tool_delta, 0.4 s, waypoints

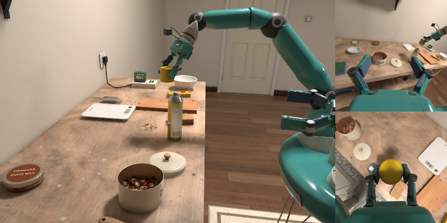R 2 248 992, -49 78 -38, -62 0 79, 53. L 234 189 492, -88 7 47, 45 -18 88, 96. Camera 1377, 1 38 93, 100 -2 0

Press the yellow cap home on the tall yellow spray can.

R459474479494499508497 L500500500
